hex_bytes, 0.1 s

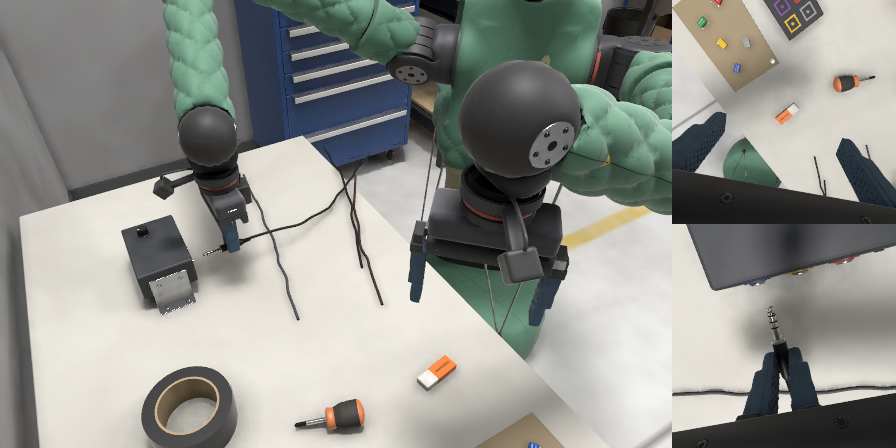R -195 583 647, 1 100 -1, -48 2 88, 11. L 137 398 346, 0 100 0, -96 0 28, 110. Camera 640, -1 65 76, 100 2 0

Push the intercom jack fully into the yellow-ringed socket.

80C85A7DB800800800FFF804801804800800800000
